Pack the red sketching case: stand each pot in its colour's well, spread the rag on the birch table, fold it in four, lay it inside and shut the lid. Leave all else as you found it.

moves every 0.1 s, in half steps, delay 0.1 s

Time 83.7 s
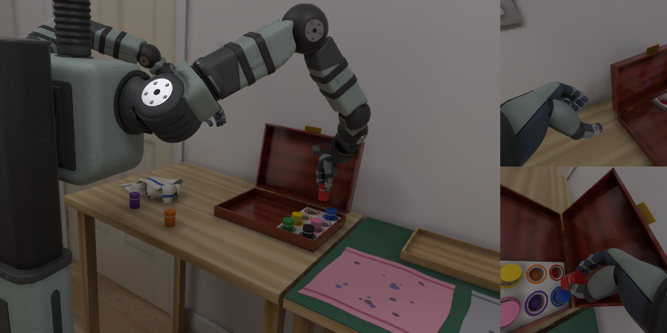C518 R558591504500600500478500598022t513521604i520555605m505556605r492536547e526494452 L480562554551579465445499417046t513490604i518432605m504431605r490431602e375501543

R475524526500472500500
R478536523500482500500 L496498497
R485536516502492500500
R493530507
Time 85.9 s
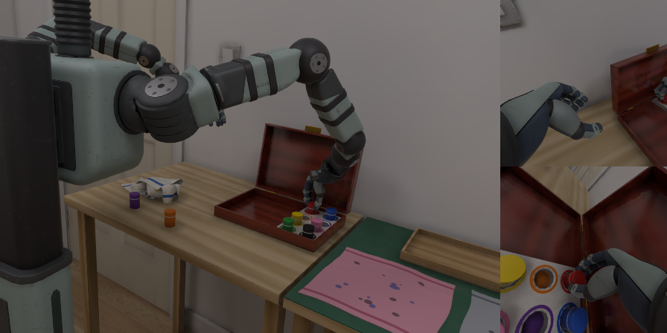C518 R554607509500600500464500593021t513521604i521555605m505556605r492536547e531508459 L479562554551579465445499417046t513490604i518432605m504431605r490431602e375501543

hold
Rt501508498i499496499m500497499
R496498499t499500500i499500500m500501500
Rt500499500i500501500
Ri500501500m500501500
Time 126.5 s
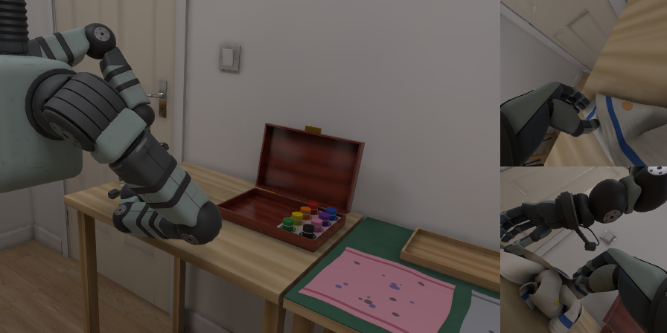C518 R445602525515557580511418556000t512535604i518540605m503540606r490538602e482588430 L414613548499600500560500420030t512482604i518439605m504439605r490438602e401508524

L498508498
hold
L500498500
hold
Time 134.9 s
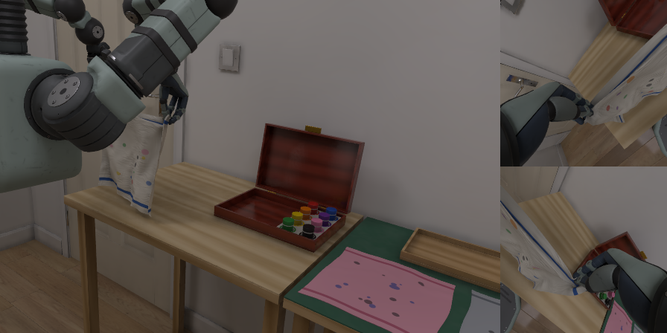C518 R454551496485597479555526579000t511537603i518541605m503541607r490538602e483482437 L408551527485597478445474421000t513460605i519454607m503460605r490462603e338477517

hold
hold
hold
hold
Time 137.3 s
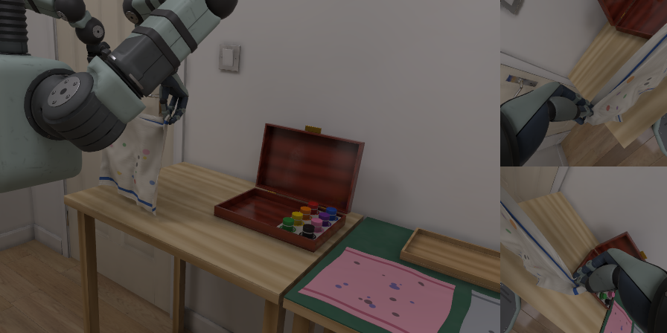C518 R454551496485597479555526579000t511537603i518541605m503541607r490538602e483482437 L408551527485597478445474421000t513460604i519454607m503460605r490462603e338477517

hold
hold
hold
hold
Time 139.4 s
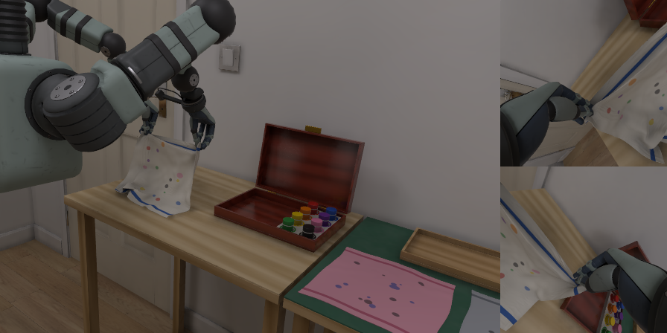C518 R472575523492599489556514581000t510539603i518541605m503543607r490538602e482493452 L427576554493599489444487418000t513460604i519454607m503460605r490462603e358489531

R534568549509500493500t509535475 L534564549509500495500
R532566548509500495500 L534564549507500495500e540558525
R534564549509500495500 L534566549507500493500
R534564551507498493500e494568533 L536564549509500493500
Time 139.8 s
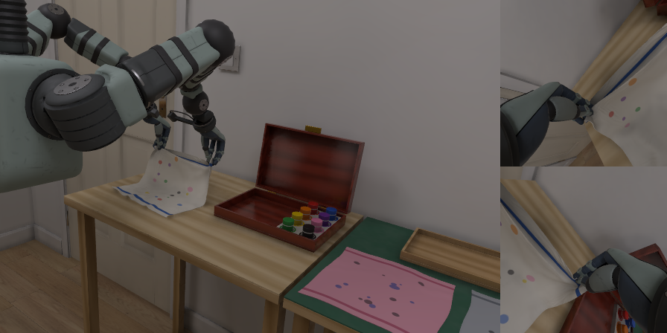C518 R480590535496600495557507582000t510539602i518540605m503543608r490538602e482504460 L435590565496600494443493418000t513460604i519454607m503460605r490462603e367500537

R535560553507498495500 L538560551507500495500
R538556551507500497500 L540554552505500495500
R534548549 L536546547
R527540541 L529538542
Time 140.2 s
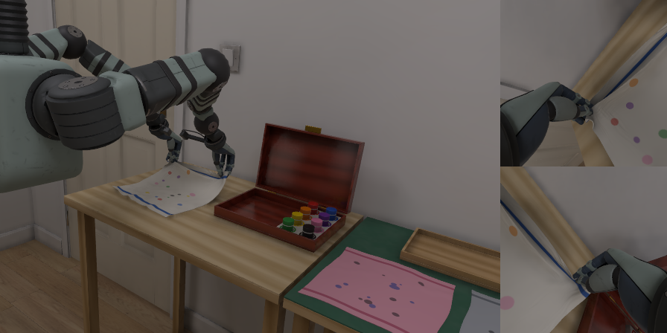C518 R488604547499600499556501583000t510539602i518540605m503543608r490538602e479519467 L443604577499600499443499418000t513459604i519453607m503460605r490462603e376512539

R516534525 L518534523
R505532507 L507532505
R497528493 L499528496
R494524489 L495522491
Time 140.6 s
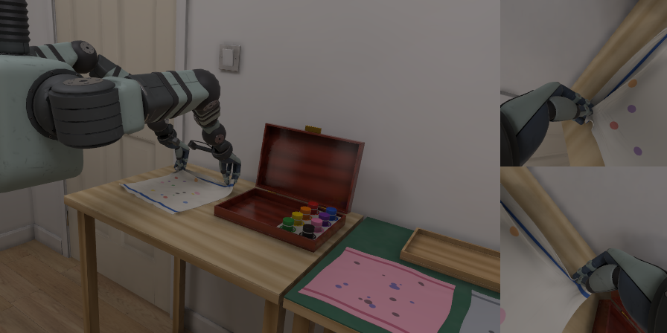C518 R492613553500600499556501583000t510539602i518540605m503543608r490538602e475530472 L447613584500600500443500418000t513459604i519452607m503460605r490462603e382522539

L495512491
R499502496
hold
hold
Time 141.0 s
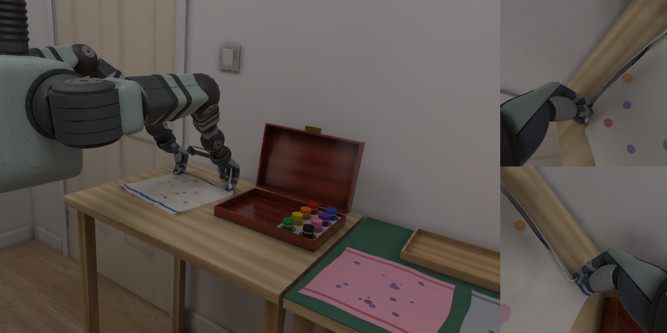C518 R492615552500600500556500583000t510540602i518540605m503543608r490538602e475530472 L447615583500600500443500418000t513458604i519452607m503460605r490462603e382522539

hold
hold
R499500496
hold
R501500496
hold
hold
hold
hold
hold
hold
hold
hold
hold
hold
hold
hold
hold
hold
Lt506462472
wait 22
Lt506463473
hold
Ri497477486r500501500 Li495532483
Rt507525485i498486492m502489493r499506501 Lt504474484i496524489m501506496r499494500
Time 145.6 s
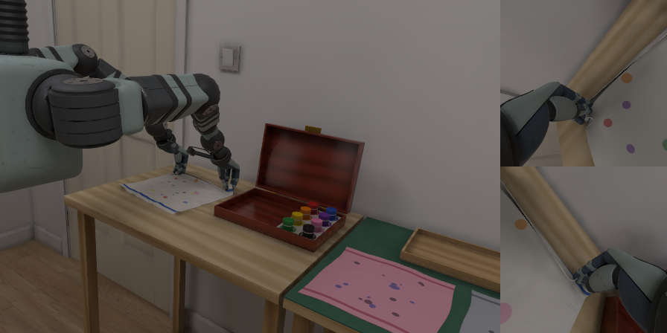C518 R492616552500600500556500583000t510540602i518540605m503543608r490538602e475531472 L447615583500600500443500418000t514456603i520451607m503460605r490462603e382523539

Rt504500498i500506499m501506497r499514501 Lt500499497i498502498m500491500r499486501
Rt503478502i500520501m500518498r499520500 Lt499521502i499488499m500482501r499478500
Rt503473503i500523501r500519499 Lt500529501i498485498m501480501r500480500
Rt504471502i499522500m500515499r501512499 Lt499533500i498485497m502481499r501488499
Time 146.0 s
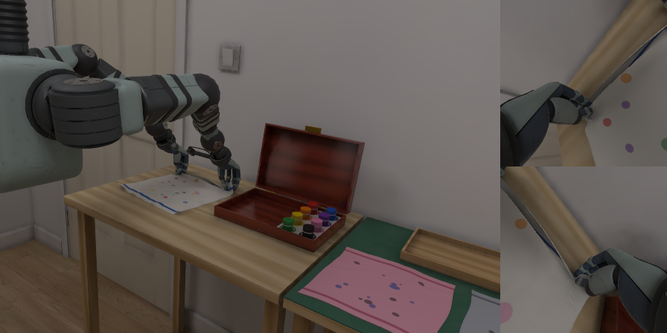C518 R492616552500600500556500583019t512525604i518556605m503557606r489557603e475531472 L447615583500600500443500418014t513471605i518444606m502445606r488442603e382523540

Rt501488501i499509500m500507500r501508499 Lt499516499i498487497m502490499r501494499
Rt500498500i500502500m500503500 Lt499505500i499494499m501493500
Ri500498500r500502500 Lt500500501i500499501m500498501
R502496502 L502496500t501486499i501510501m500504500r500503500
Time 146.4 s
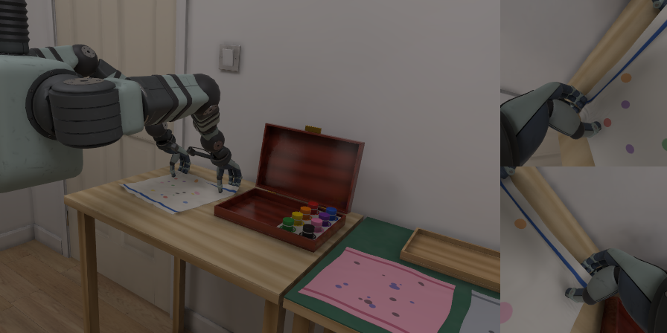C518 R492616552500600500556500583038t513513605i518565605m503564605r490564602e475531472 L447616583500600500443500418041t512487604i517432604m504435605r489437602e382523540

R507496507 L505496505t503472492i500518498m500509498
R510498512 L507498507t503467488i500521495m500512497r500505500
R512498514 L507498507t499509502i500496501m500499501r500498500
R511498516 L507498509t498522506i501488503m500494502r500496500
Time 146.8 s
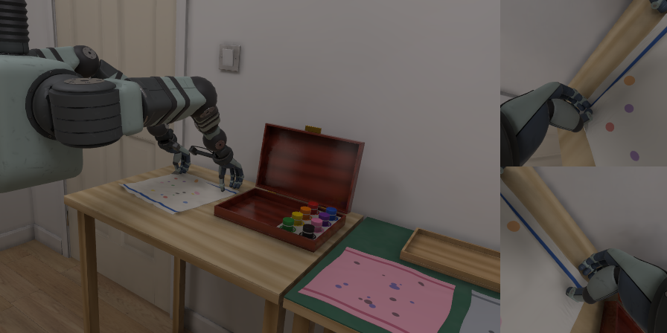C518 R493616555500600500556500583036t513515605i517564605m503564605r490564602e473532473 L448616584500600500443500418000t515460597i517450602m504444603r489441602e383523539

R513500517 L507498509t498526506i500486503
R515500517500502500500 L508498510t499512501i500495500
R516500515 L508498510t500504500i500499500
R514500513502502500500e452560508 L507498507
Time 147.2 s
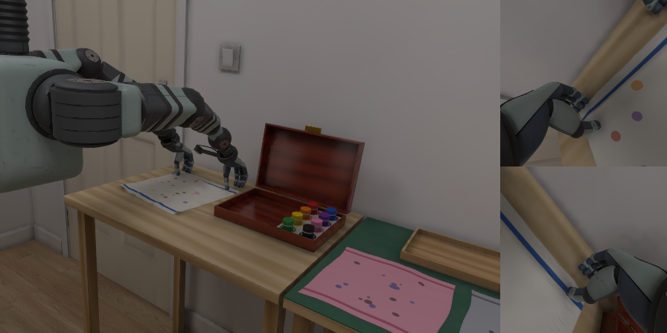C518 R497616559500600499557501582036t513515605i517564605m503564605r490564602e467539475 L450615587500600500443500418036t512485604i517436605m504437605r489436602e385525539

R507492509502500500500e469544503 L505496507
R502480502502496500500e495504503 L505480505502504500500
R503468496502494500500e518468499 L502464500502508500500
R503454484500490500500e546424494 L489448492500512500500
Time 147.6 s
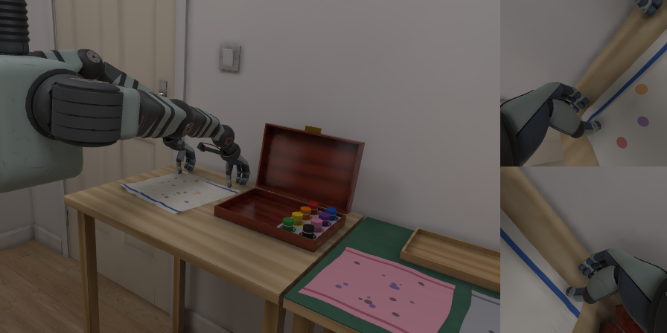C518 R499613563500600500555500584037t513515605i517564605m503564605r490564602e462543477 L451612589500600500441500419036t512486604i518436605m504437605r489436602e386524538

R494444475500484498500e562404480 L475444481500518500500
R490442464500482498500e560406470 L464446473500520500500
R483460446500484500500e555418463 L452460463500518500500
R479476433500484500500e554432457 L442472457500518500500
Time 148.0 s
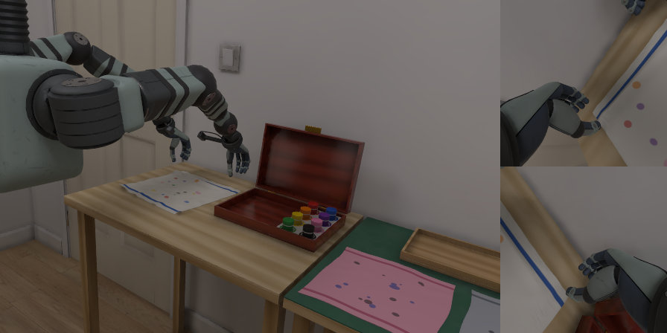C518 R498603557501600500546500589037t513515605i517564605m503564605r490564602e473526473 L445602585500600500431500427036t512486604i518436605m504437605r489436602e378515540

R476478427500482500500 L433474452500518500500
R474476416498480502500 L427472443500522500500e412468503
R469476407498480502500 L419470439500524502500e405474498
R470476405498480500500 L420468437500524502500
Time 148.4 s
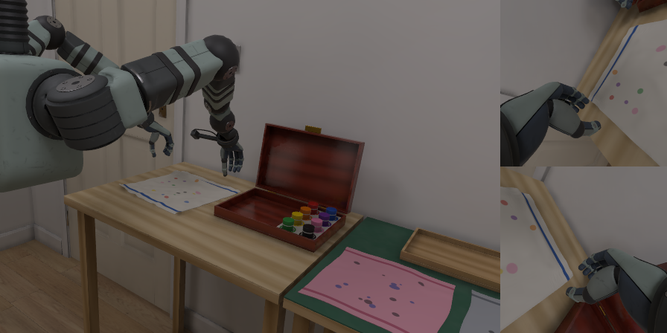C518 R492598541500600500533500594037t513515605i517564605m503564605r490564602e484510461 L430596574500600501421500439036t512486604i518436605m504437605r489436602e359506541

R471476408500478500500 L421470440500522500500
R473476408500480502500 L427472443498520500500
R474478414498480502500 L441478453498518502500
R475480421498482500500 L459486466500514502500
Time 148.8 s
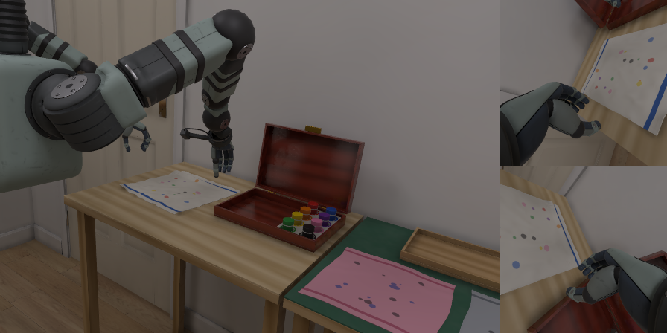C518 R485591518500600500516500599037t513515605i517564605m503564605r490564602e493497442 L412589560500600500411501454036t512486604i518437605m504437605r489436602e333501536

R481482434498486500500e518484446 L477492482
R488488453500490500500e515492460 L491496492
R494494475500494502500e508496479
R498498489e503500494
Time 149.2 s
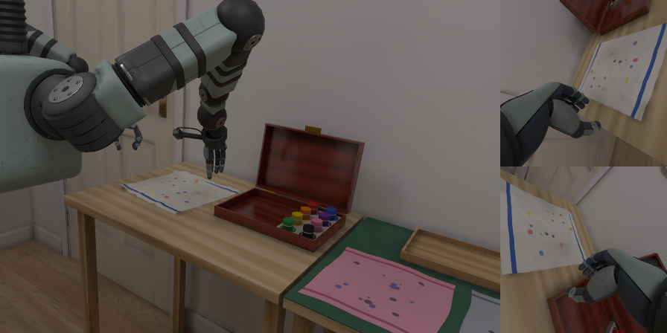C518 R482589508500600500508500600037t513515605i517564605m503564605r490564602e496494432 L409588557500600500410500457036t512486604i518437605m504437605r489436602e330501534

hold
hold
R498498500
R497502506500506498500 L508502501500496500500
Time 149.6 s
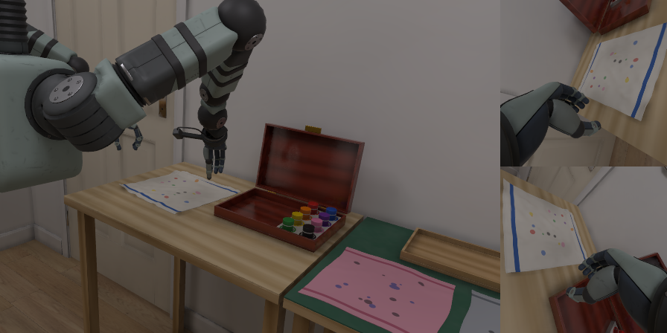C518 R482589508499600500508500600037t513515605i517564605m503564605r490564602e496494432 L409589558500600500410500457036t512486604i518437605m504437605r489436602e330501534

R497506516500514498500 L521506506500490500500
R495512530500522500500 L534512512500484500500
R491518539500530500500 L544518516500478500500
R490518543500534500500 L550522517500474500500
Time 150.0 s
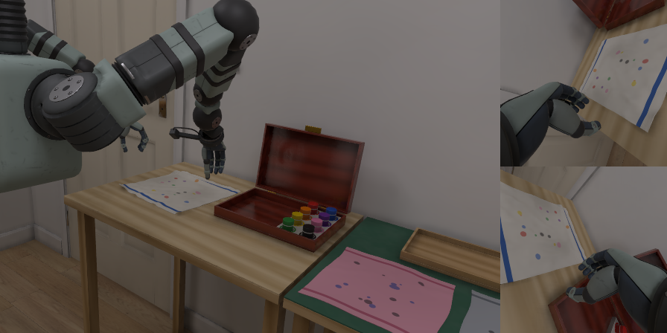C518 R481591513500600500521500598037t513515605i517564605m503564605r490564602e493494438 L415591560500600500414500448036t512486604i518437605m504437605r489436602e336500536

R490518545502536500500 L554522518500472498500
R488520543502536500500 L554524516500470498500
R489520541500536500500 L549528513500472500500
R490522537500536500500 L541536511502478500500
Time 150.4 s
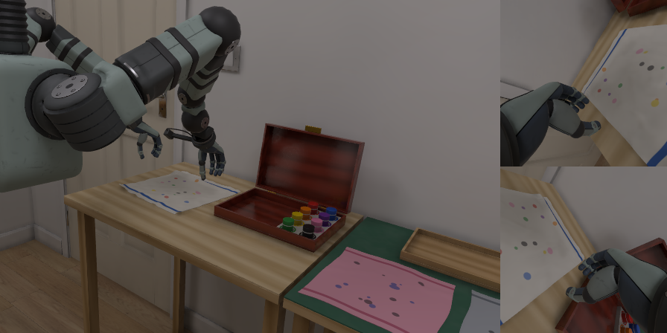C518 R479596524500600499550501587037t513515605i517564605m503564605r490564602e482498456 L428597565500600499429499429036t512486604i518437605m504437605r489436602e358502539

R491528531502534498500 L531546509502482498500
R491548527502522498500 L521554506e541546511
R494568523500510500500 L514556502500498500500e530550511
R498568514 L508550501
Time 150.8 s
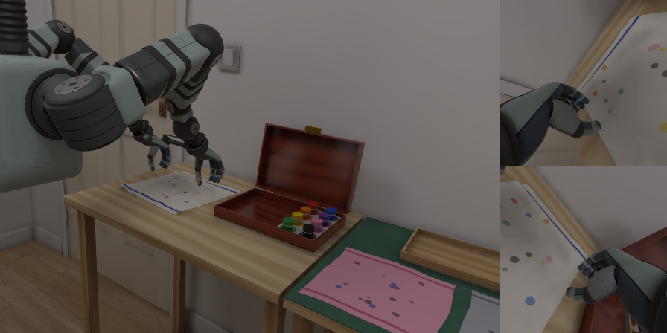C518 R477605531500600500564500577037t513515605i517564605m503564605r490564602e476505465 L433608566500600500435500424036t512486604i518437605m504437605r489436602e367508540

R499554504 L504536499
R498536498 L499524496
R501520496 L497514495
L498506498
